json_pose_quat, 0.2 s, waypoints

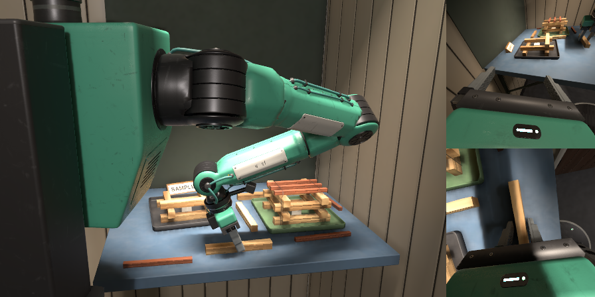R 338 -283 22, 13 -37 -92, -97 -25 -4, 32. L 446 243 113, 57 -79 -24, -81 -49 -30, 110. Base. Camera -540 -313 510, 96 8 -25, 8 -100 0
{"right": {"position": [0.338, -0.283, 0.022], "rotation": [0.108, 0.774, -0.601, 0.171], "gripper": 0.032}, "left": {"position": [0.446, 0.243, 0.113], "rotation": [0.190, 0.635, -0.465, 0.587], "gripper": 0.110}, "base": [0.000, 0.000, 0.000]}

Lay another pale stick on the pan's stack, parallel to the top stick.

{"right": {"position": [0.338, -0.282, 0.026], "gripper": 0.000}, "left": {"position": [0.446, 0.242, 0.113], "rotation": [0.190, 0.634, -0.466, 0.587]}}
